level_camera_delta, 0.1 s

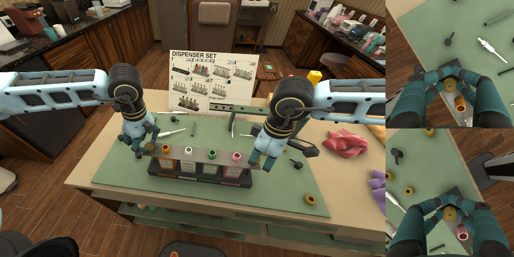R 205 393 221, 7 100 -5, -62 0 -78, 0, tips 19 -8 127, 19 4 125, -19 18 131, -19 -18 131. L -158 392 289, -7 100 4, 55 0 84, 0, tips 19 8 127, 19 -3 125, -19 -17 130, -19 18 131. Base. Camera 545, 0 74 67, 100 0 0

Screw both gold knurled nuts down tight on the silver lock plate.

R491500495500565500501t500506497i500491495m500474487r500525487 L506499504501547500500t500494497i500507496m500524489r500476488
